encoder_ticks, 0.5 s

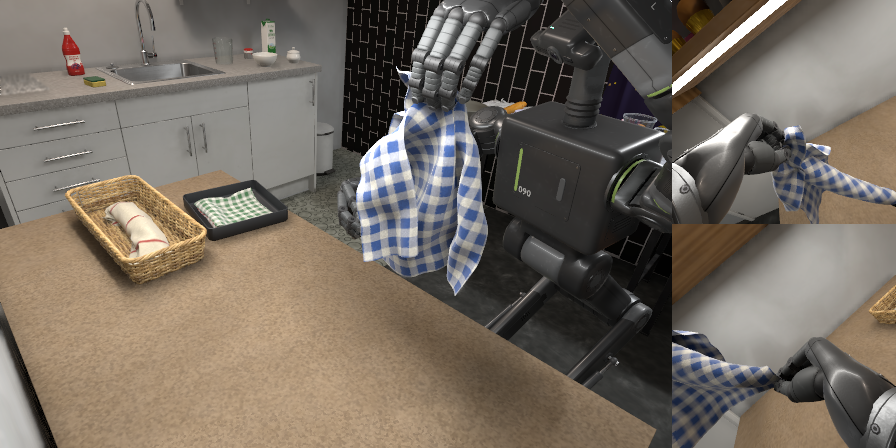R joints 65 21 -51 111 4 -58 128, 602 37 261, 49 86 -15, 87 -48 12, 0, tips 14 39 125, 21 50 125, 4 47 125, -13 47 122, -28 49 110. L joints 134 24 -74 66 65 -97 53, 605 173 491, 29 -2 -96, -92 -29 -27, 0, tips 17 -52 122, 21 -69 125, 4 -62 125, -12 -62 121, -28 -64 110. Torso joints 196. Base. Camera 937 552 603, -42 -76 -50, -88 47 4
2789,2286,1470,3316,2093,1384,3499,0,14,39,125,21,50,125,4,47,125,-13,47,122,-28,49,110,3570,2322,1209,2798,2788,942,2652,0,17,-52,122,21,-69,125,4,-62,125,-12,-62,121,-28,-64,110,196,0,0,2048

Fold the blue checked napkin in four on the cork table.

2953,2283,1443,3310,2253,1190,3379,0,17,57,119,20,39,122,5,43,123,-13,47,122,-28,49,110,3551,2396,1226,2850,2797,952,2618,0,16,-60,119,21,-66,124,4,-58,124,-12,-62,122,-28,-64,109,196,0,0,2048
